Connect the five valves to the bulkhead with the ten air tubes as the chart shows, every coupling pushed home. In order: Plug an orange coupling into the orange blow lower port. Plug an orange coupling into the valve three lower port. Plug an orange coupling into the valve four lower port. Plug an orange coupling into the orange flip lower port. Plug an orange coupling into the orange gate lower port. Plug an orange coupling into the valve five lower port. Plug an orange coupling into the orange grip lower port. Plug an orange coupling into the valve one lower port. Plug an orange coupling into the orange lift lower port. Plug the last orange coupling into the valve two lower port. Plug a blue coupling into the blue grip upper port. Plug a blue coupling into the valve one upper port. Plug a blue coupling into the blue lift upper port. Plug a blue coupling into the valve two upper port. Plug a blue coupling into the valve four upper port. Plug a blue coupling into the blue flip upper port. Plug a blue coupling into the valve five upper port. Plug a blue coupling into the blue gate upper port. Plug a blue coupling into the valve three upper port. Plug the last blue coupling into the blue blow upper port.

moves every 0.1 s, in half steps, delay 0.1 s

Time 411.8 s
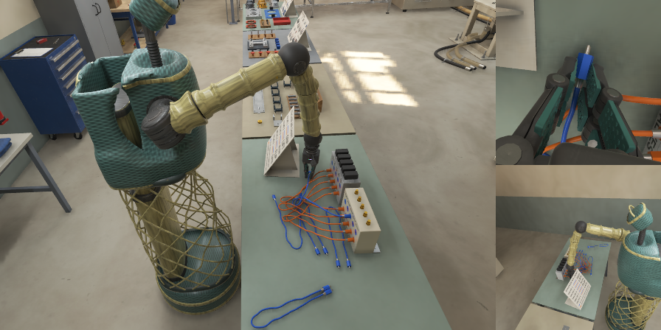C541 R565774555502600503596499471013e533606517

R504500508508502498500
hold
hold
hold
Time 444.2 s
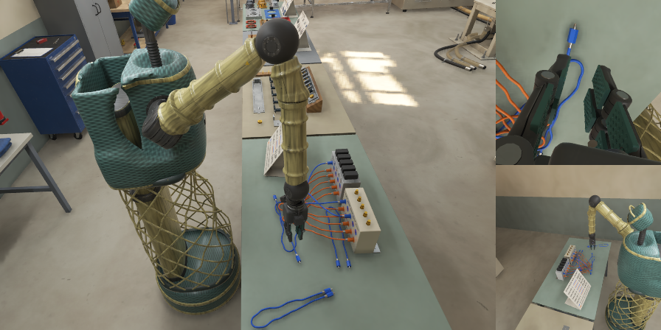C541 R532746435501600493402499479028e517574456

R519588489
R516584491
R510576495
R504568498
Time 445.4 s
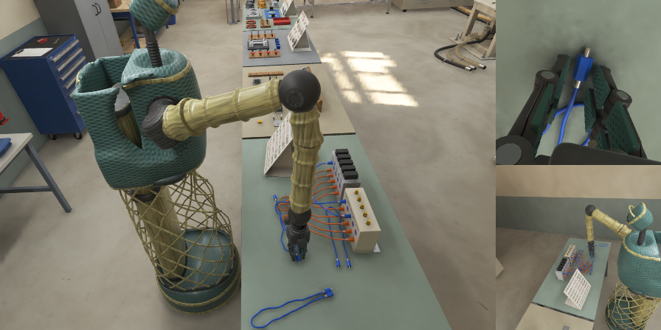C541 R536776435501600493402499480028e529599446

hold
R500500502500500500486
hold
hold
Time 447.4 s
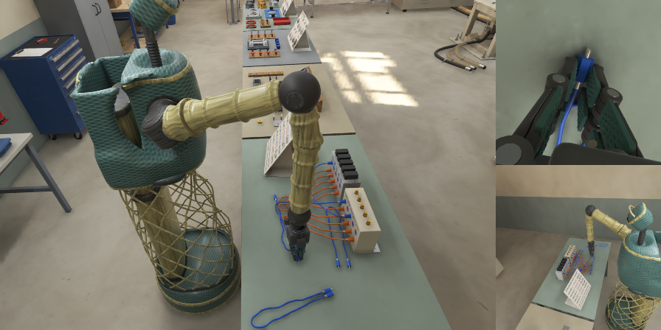C541 R536777435501600493402500480013e529600445

R500498502
R502488504
R507464512500496500500
R515438525500492500500
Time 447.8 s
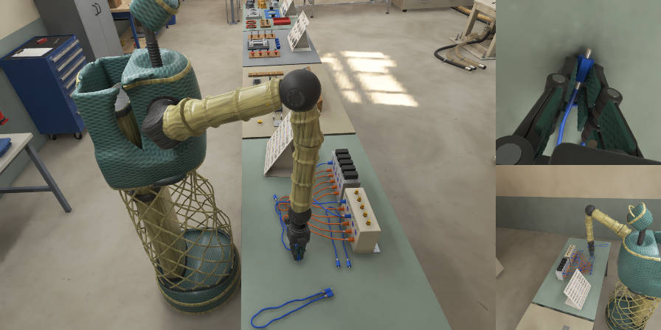C541 R537774436501600493402499478013e528597448

R524414539500488500500
R533400552500484502500
R541392560500482502500
R545392564500480500500
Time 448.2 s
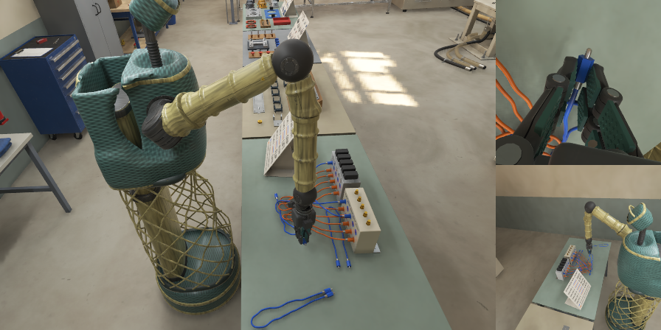C541 R543753446501600493405499468013e523579468

R549402571500478500500
R552418577500476500500
R562440589500474500500
R567462597500472502500
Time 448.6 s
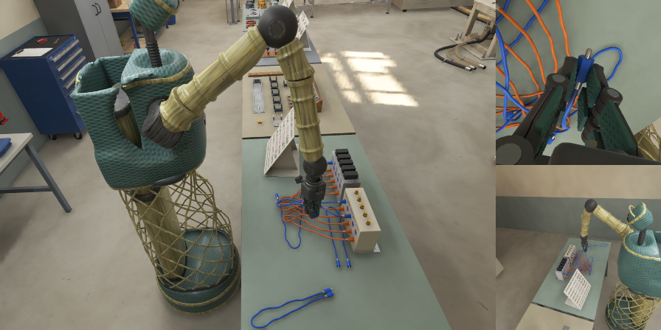C541 R554735463503600493413499451013e515567491

R571480606500470500500
R571490610502466500500
R564498615502462500500
R552504619502458498500
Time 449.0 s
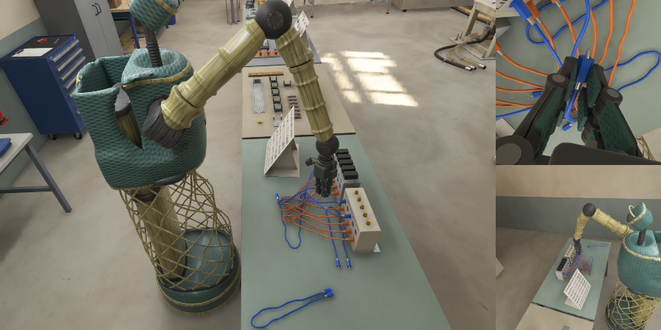C541 R569732487503600494428498431013e514569510

R538512624502452498500
R526520625500448498500
R518526629500446498500
R514528629502444500500
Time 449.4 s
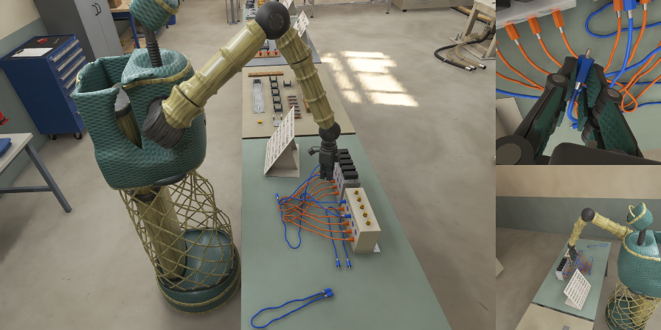C541 R575736514506600495459498409013e514574522

R512530625502446500500
R512536613502450500500
R512542589502462498500
R511548563502474498500
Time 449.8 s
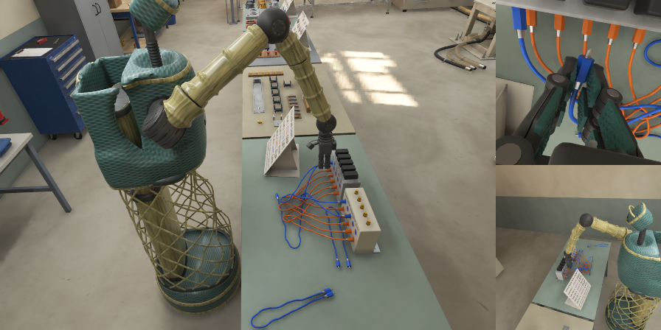C541 R578744539507600498494498400013e516582531

R510548535502484498500
R509542510
R506528500
R502514498500500500500
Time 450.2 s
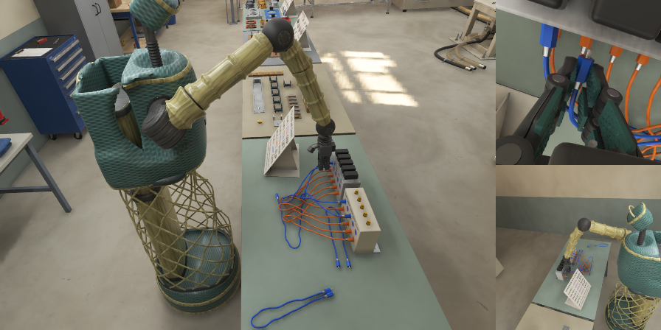C541 R580753543507600499502499400013e520590533

R500504500
hold
hold
hold
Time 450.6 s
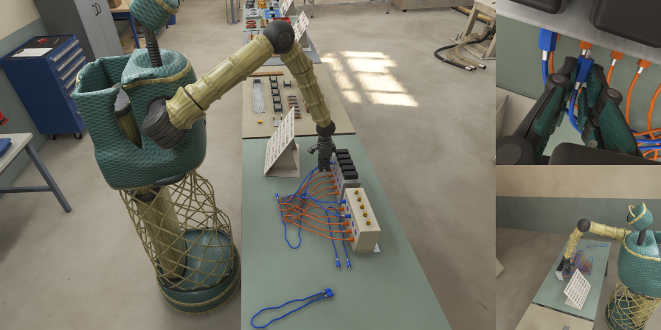C541 R580754543507600499502499400013e520590533

R502500498
R506500498
R510500499
R510500499
R510498500
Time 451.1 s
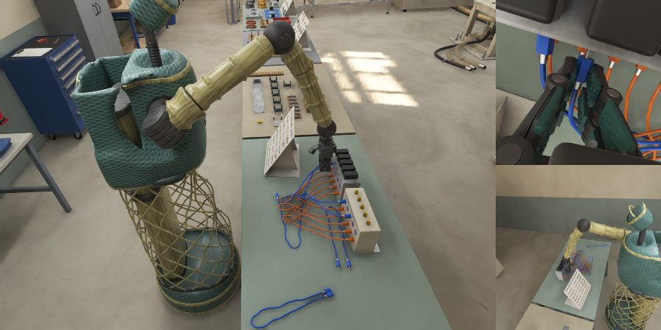C541 R582754543507600499502499400013e521591532

R510498500
R512498501
R512500501
R514498499
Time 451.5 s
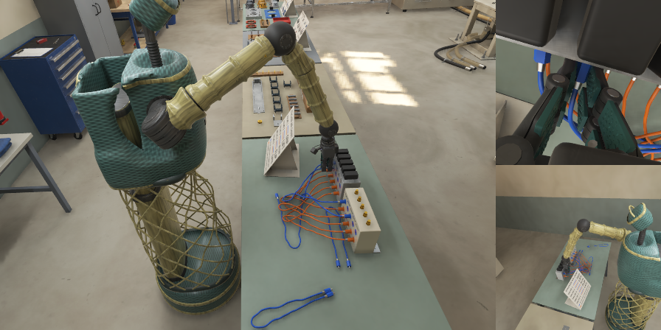C541 R584754543507600499502499400013e522592532

R514498499
R516498499
hold
hold
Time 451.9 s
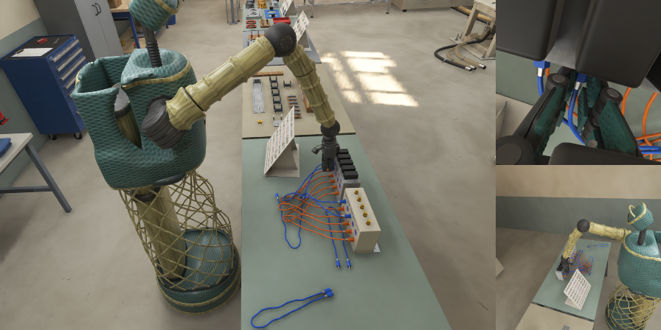C541 R585754543506600499502499400013e522593532

hold
R502498500
R496500500
hold
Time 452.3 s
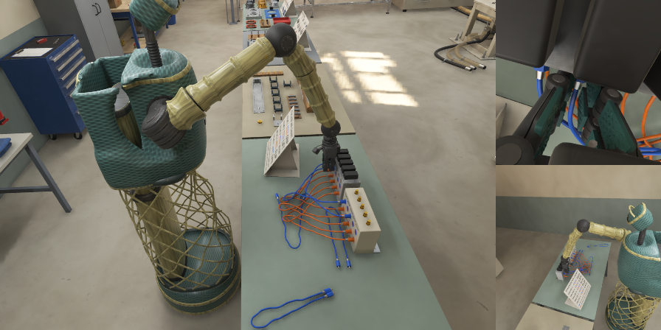C541 R585754543507600499502499400013e522593532

hold
R496500498500502500515
hold
R498498500500500500500
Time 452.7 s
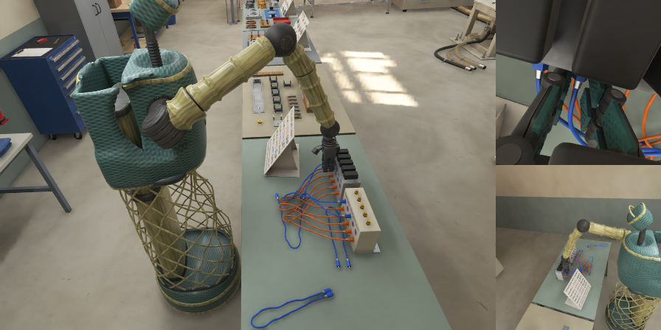C541 R585754543508600499501499400028e522593532

hold
hold
R498492502
R494480500
R486462497500494500500
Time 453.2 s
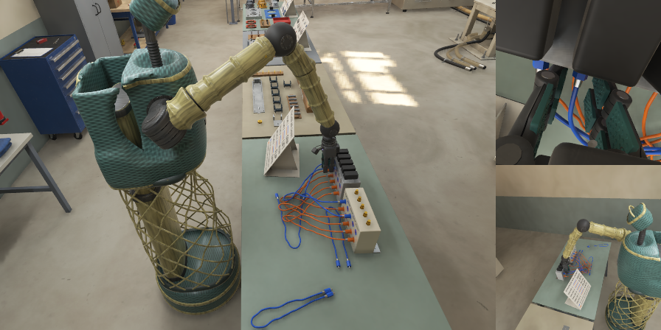C541 R584753543507600499502499400028e521591532

R476446495500484500500
R465434488500468500500
R453430482500452502500
R441440471500440502500
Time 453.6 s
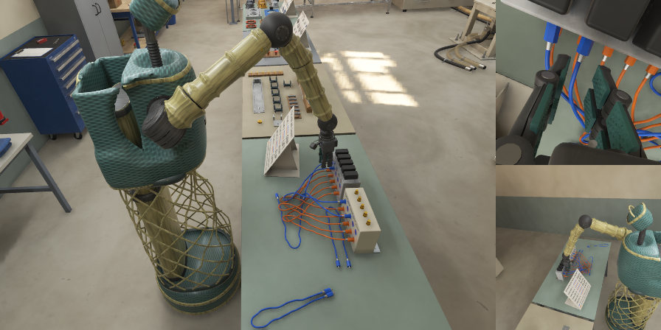C541 R578741541508600500519499402028e516577524

R430456462500430500500
R414478456500426500500
R404494449500426502500
R399504447500424502500
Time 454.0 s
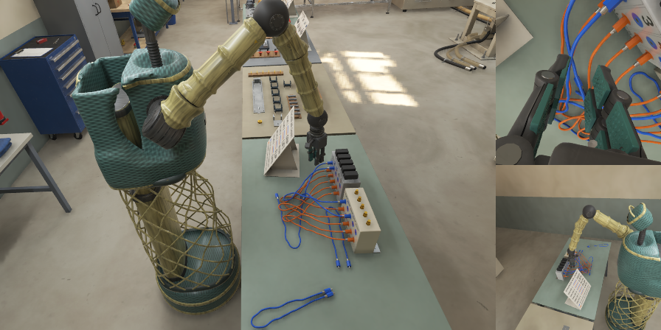C541 R562733532507600504566498425028e512566507

R399512447500424502500
R400518451500424502500
R406524457500428502500
R420526466500434500500
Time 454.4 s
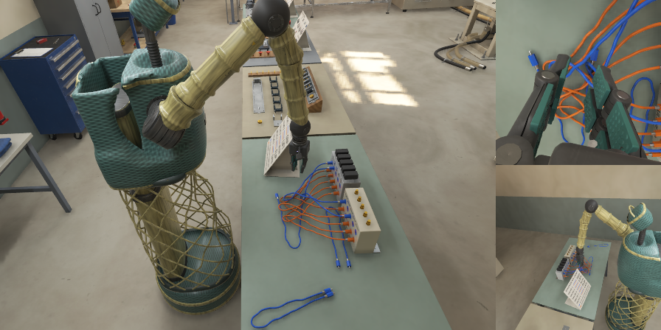C541 R540736521503600507596499473028e512563495

R435524475500444500500
R453518484498460502500
R470512491498474502500
R488504495500488500500
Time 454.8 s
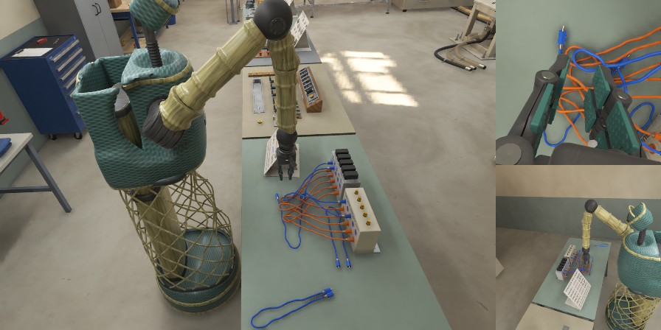C541 R528741516501600507600499510028e513565495

hold
hold
hold
hold
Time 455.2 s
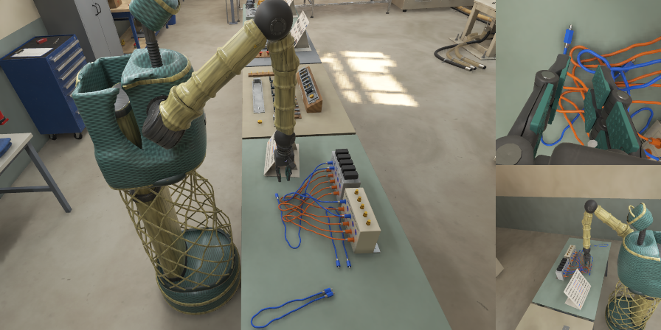C541 R527741516500600507599499513028e513565495

hold
R494516506498498500503
R489536513496498500500
R483558525494498500495
R478572531494496500500
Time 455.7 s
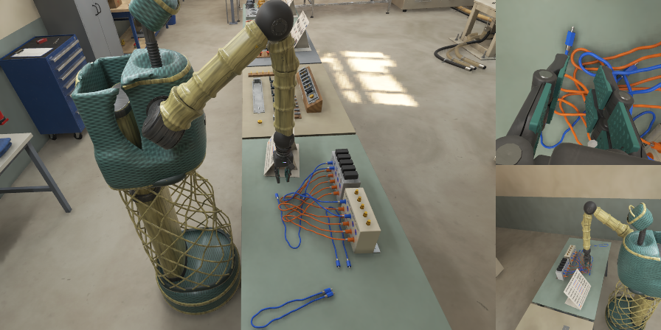C541 R525746517500600506599499514031e516571507

R474582531494496498500
R477580527494496498500
R481576521
R489572513496498500500
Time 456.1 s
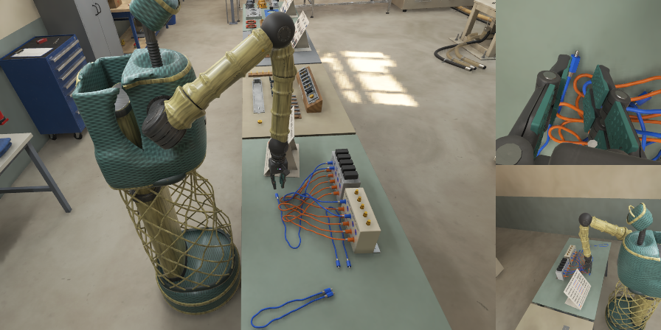C541 R520764524501600501599499517026e520588531

R494562506
R496548502500498498500
R486528497500494498500
R478514497500490500500e497518522
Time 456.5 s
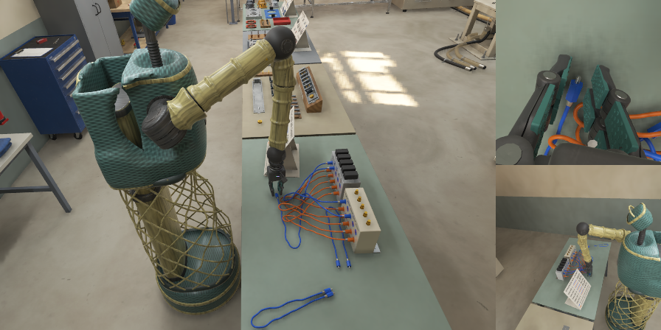C541 R519776525501600500598499518026e522600539

R476504497500488500500e497508512
R478500495500490500500e495504512
R488500497500494500500e498502506
R498500500500496500500e502500496
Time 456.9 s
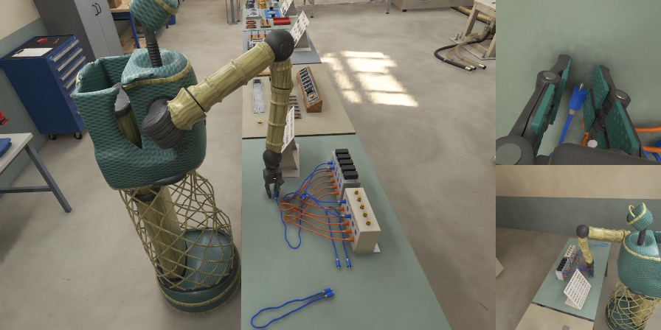C541 R514777524501600500597499526026e521601542

Re502498496
hold
hold
R502500496500500500505
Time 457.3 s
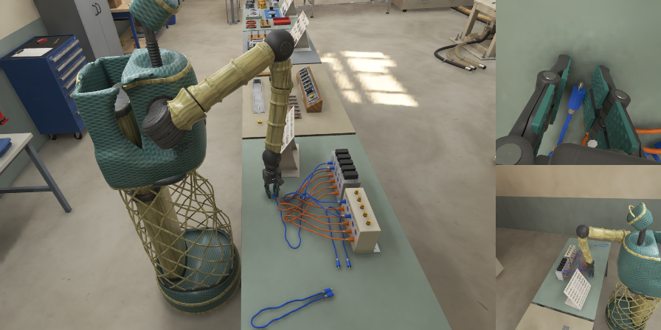C541 R514777524501600500596499527026e522601541

R502498492502498500500e509498480
R505498484504498500500e518498463
R509500476504498500497
R509500470506496502500
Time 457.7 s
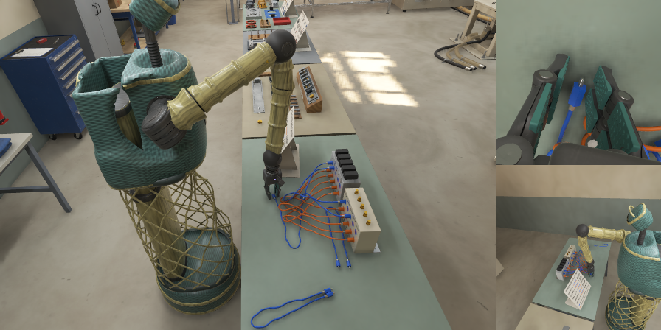C541 R515777522501600502596499528030e525601535

R509500470506496502500
R509500472504496500500
R507500478504496500500
R505502488
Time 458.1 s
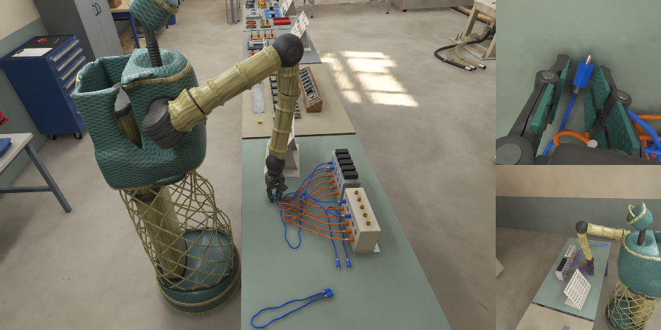C541 R517777516500600506595499531028e529600524

R502502494
R502502496
hold
hold
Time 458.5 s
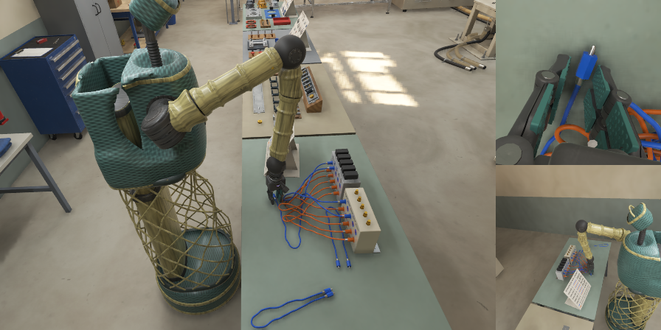C541 R518777514499600507595498531028e530601522

hold
R500502500500500502472
hold
hold
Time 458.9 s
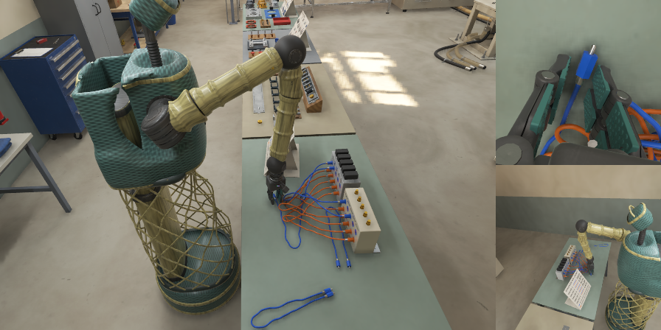C541 R518777514499600507595499532016e530601521

hold
hold
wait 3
R500494500
R500482496
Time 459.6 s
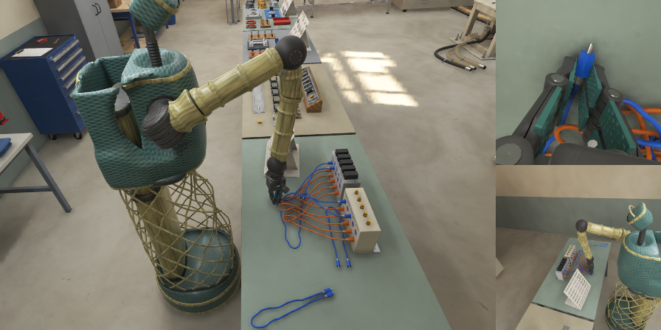C541 R518777514499600507595499531015e530600521

R501464484
R501448470
R502430450500502500500
R505418432
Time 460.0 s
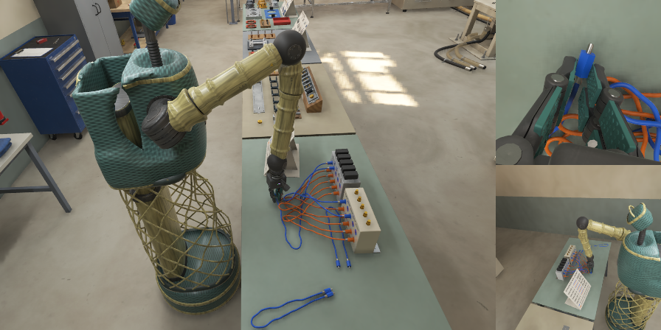C541 R518768509499600507595499531015e527589511

R506410422
R506410416500502500500
R506410414
R506410416500502502500
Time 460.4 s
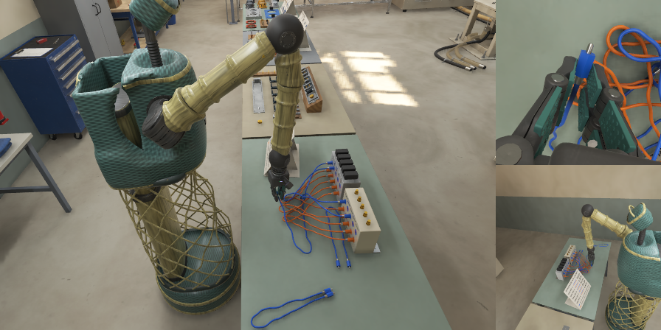C541 R520748492500600507595498530015e517569482

R506408416
R506408414
R506410414500502500500
R508410416
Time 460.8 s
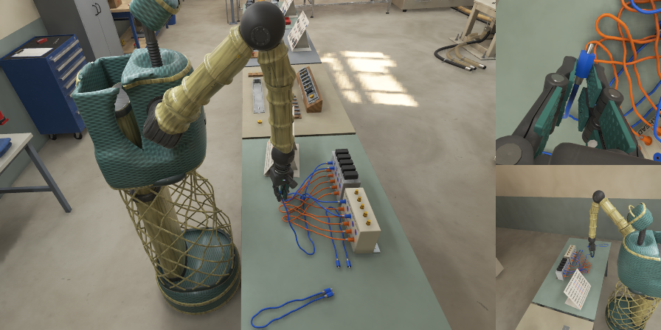C541 R521728474499600508596498529015e494554443

R508408416
R508408414498502502500e365476393
R508408414e370484413
R508412420498502502500e379490430
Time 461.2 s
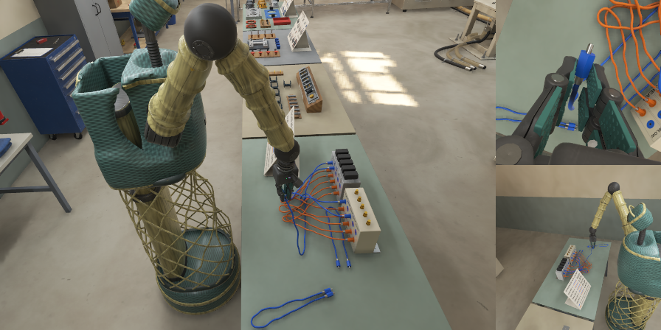C541 R523709455500600508596498528015e464549417

R507424434498504502500e408488461
R504442452498506502500e449468519
R506450460498508502500e484440583
R504446466498514502500e500424626
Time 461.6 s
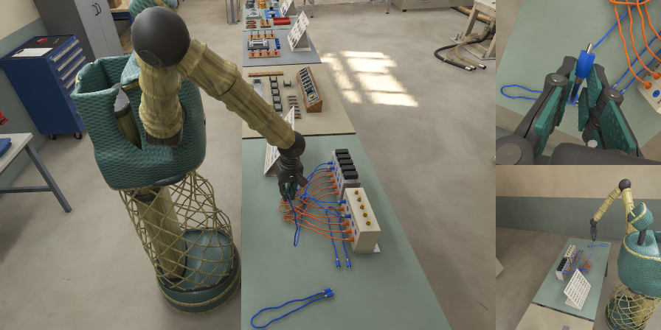C541 R524694441499600508597499525015e450543419

R499440472496522500500e501426642
R495434474496530500500e499436644
R491430476498542500500e495448646
R489426477500552500500e493456650
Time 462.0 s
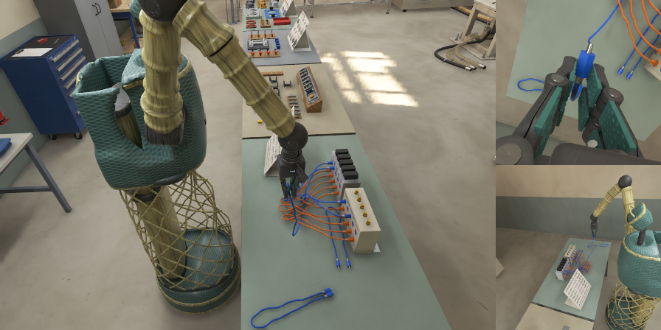C541 R523680435501600507600499506015e449529449

R489422481500558500500e493466646
R489420485500560502500e493478634
R487420485500560502500e494488624
R485424483500560502500e507498633
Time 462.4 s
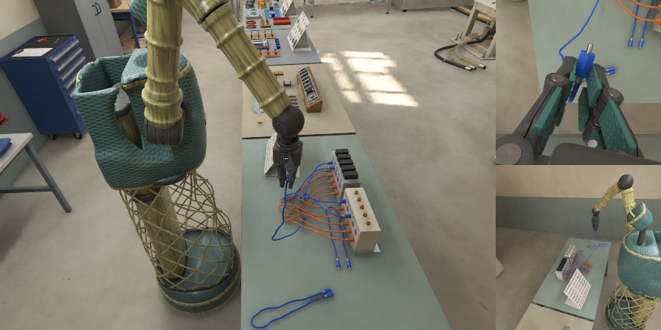C541 R520664431504600506593499462015e446523478

R485424481500560502500e531510648
R487424483498560502500e531518632
R489422485498560502500e517518603
R485424485500560502500e510518579
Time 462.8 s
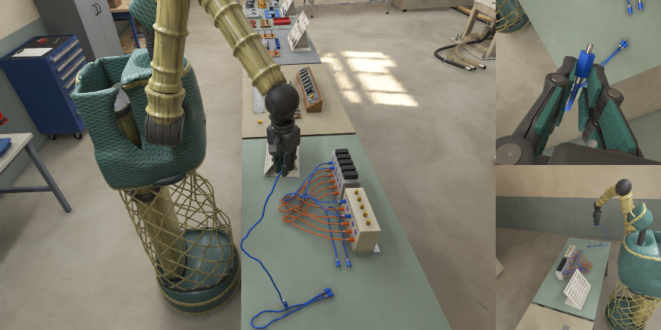C541 R518647427507600504566498425015e450526506

R485424481500560502500e511516567
R487426481500558502500e490506540
R494442494500552502500e471494511
R500464506500546500500e468492500
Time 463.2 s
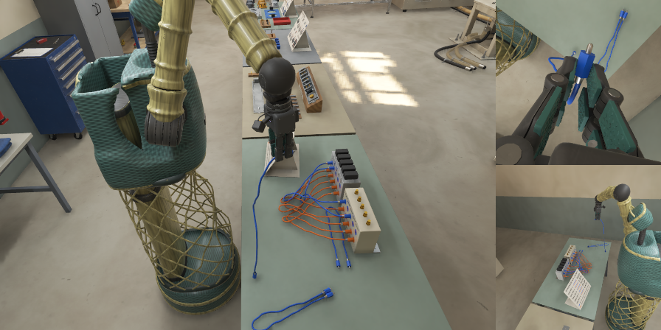C541 R515630424507600501528499404015e448527515

R511500523500534500500e486498505
R526534543500520500500e494500502
R541562560500510500500e510504504
R547578570e520506501
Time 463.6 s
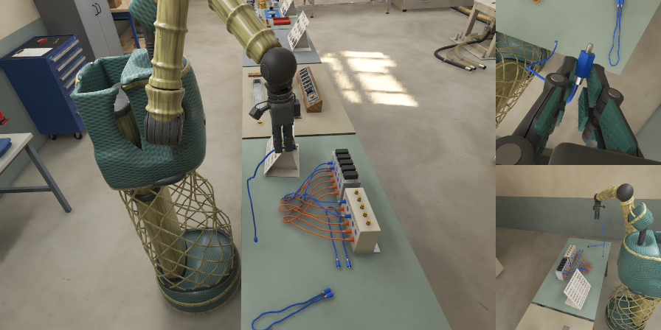C541 R519633430507600499506499400015e447527516

R548586577e532510506
R546588574500500500500e529506487
R546590574e531506482
R548588574502500498500e544514496
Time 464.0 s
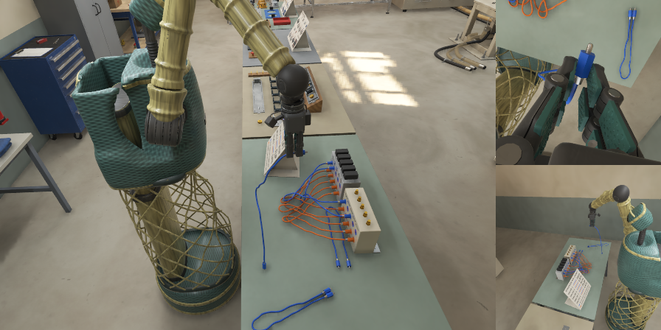C541 R529652446506600498504498400015e454529516

R548588576e556522511
R548588576e559528515
R548588576500500498500
R548588574e559524491
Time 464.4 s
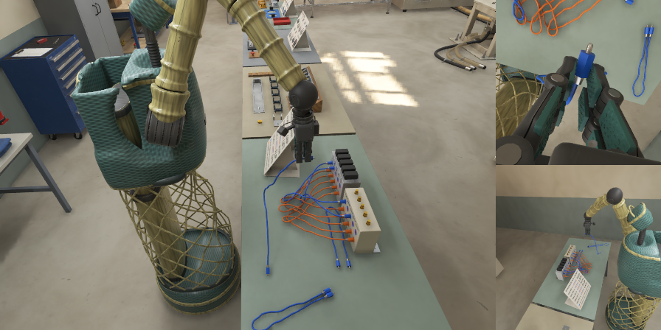C541 R539671462506600499504498400015e467536520

R546590574e561524481
R546590572502500498500
R548588575
R550588577500502498500e568542495
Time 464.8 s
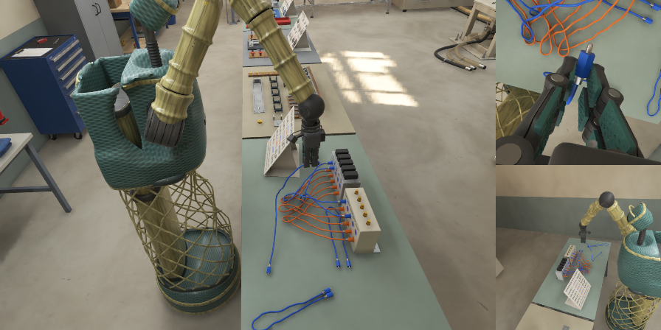C541 R550691478506600499503499400015e482543520

R548588576
R548588572
R548590575e568558503
R548588575e566560505
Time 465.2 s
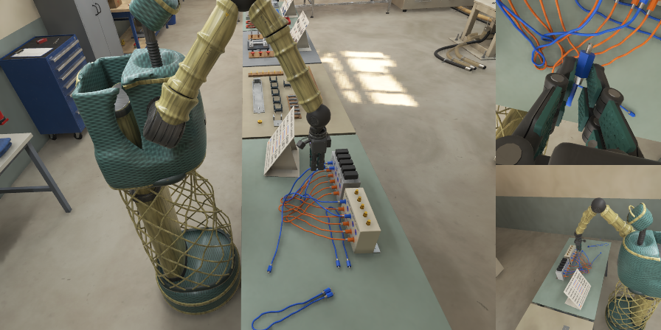C541 R560710494506600498502498400015e496555522

R548588572
R548588574e561572519
R546590572500500498500e557574517
R545588566e553576521
